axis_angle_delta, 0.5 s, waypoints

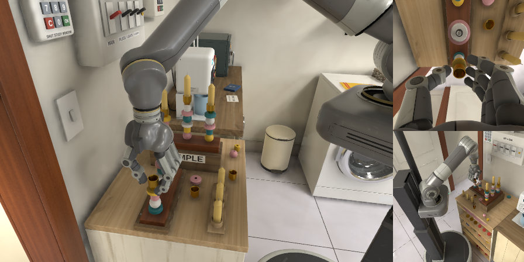R 403 476 143, 0 0 -100, -81 -58 0, 33, tips 0 -29 176, 30 26 178, 0 27 178, -30 26 178. Base. Camera -44 728 564, 65 -59 -48, -66 -75 2

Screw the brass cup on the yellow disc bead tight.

position: 0.0 0.0 0.0; rotation: 0.45 -0.06 -0.89 0.2; gripper: 2.3; thumb: 0.0 0.7 -0.1; index: 0.0 -0.4 0.0; middle: 0.0 -0.4 -0.1; ring: 0.0 -0.4 -0.1
base: 0.0 0.0 0.0
